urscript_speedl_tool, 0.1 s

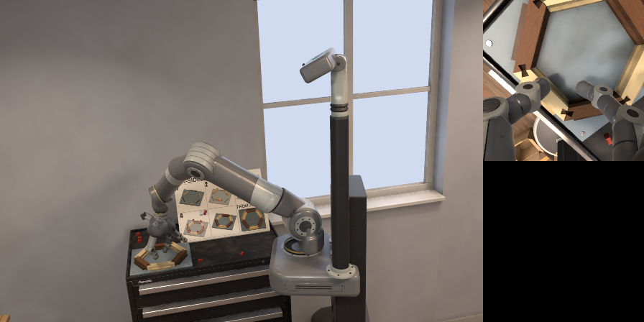R -405 938 1772, -15 98 14, 57 -3 82, 32, tips 0 -29 176, 30 122 159, 0 27 178, -30 120 161. Base. Camera 1007, -2 30 95, 100 7 0

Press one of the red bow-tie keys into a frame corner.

speedl(in_tool([-0.162, 0.110, -0.021, 0.14, -0.21, -0.67]), a=5)
rq_move(200)
set_thumb([0.000, 0.000, 0.000])
set_index([0.000, 0.010, -0.010])
set_middle([0.000, 0.000, 0.000])
set_ring([0.000, 0.000, 0.000])
set_base([0.000, 0.000, 0.00])
